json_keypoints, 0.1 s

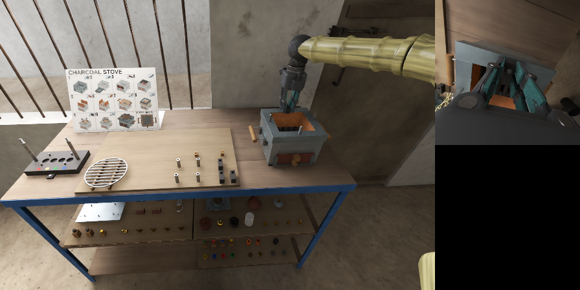R 869 -423 182, 0 -1 -100, -9 -100 0, 23. Base. Head -9 39. Camera 135 -14 619, 76 -12 -64, -15 -99 0
{"arm": {"points": [868.6, -422.0, 301.9, 871.0, -401.5, 181.8, 867.0, -443.8, 182.1]}, "base": [0.0, 0.0, 0.000], "head": [-0.151, 0.689]}

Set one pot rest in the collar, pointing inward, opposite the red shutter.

{"arm": {"points": [868.8, -422.2, 301.6, 871.3, -398.4, 181.5, 866.7, -447.1, 181.7]}, "head": [-0.148, 0.689]}
